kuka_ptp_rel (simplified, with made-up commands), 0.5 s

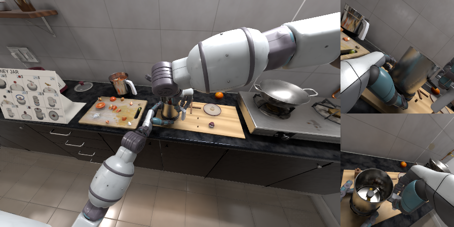R joints 132 19 -110 117 68 -97 137, 635 32 144, 5 1 -100, 78 -63 3, 12, tips 21 42 153, 34 74 155, 8 74 154. L joints 18 17 -9 125 15 -32 74, 661 110 41, 56 -77 -31, -83 -54 -14, 115, tips 22 -5 156, 38 -152 142, 7 -129 154. Torso joints 443. Base. Head 10 47. Camera 209 13 548, 68 12 -73, 17 -99 0

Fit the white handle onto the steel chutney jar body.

R: PTP_REL {A1 1.02, A2 0.51, A3 1.34, A4 0.75, A5 1.16, A6 -1.07, A7 -0.22}
R: GRIP(0.0)
L: PTP_REL {A1 -0.28, A2 -0.07, A3 0.03, A4 0.34, A5 -0.15, A6 0.01, A7 -0.05}
L: GRIP(100.4)
